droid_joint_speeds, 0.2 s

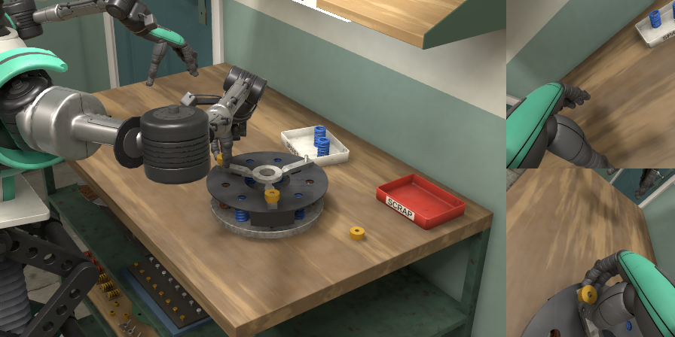R joints 117 72 -114 119 114 -52 -38, 425 -177 93, -1 -2 -100, 26 96 -2, 18, tips 15 30 124, 24 63 125, 5 62 124, -10 42 56, -22 42 51. L joints 77 55 -60 126 54 -90 62, 485 154 146, 0 0 -100, -100 0 0, 96, tips 15 12 123, 21 -106 124, 4 -106 125, -13 -107 122, -28 -104 102. Torso joints 235. Base. Camera -244 -1310 796, 48 73 -48, 84 -55 0

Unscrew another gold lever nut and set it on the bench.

[-0.76, -0.63, 0.76, -0.90, 0.77, -1.28, -2.17, 0.97, 0.000, 0.000, 0.000, 0.000, 0.000, 0.000, 0.000, 0.000, 0.000, 0.000, 0.000, 0.000, 0.000, 0.000, 0.000, 0.00, 0.02, -0.04, 0.01, -0.01, 0.04, 0.02, 0.00, 0.000, 0.000, 0.000, 0.000, 0.000, 0.000, 0.000, 0.000, 0.000, 0.000, 0.000, 0.000, 0.000, 0.000, 0.000, 0.010, 0.000, 0.000, 0.00]
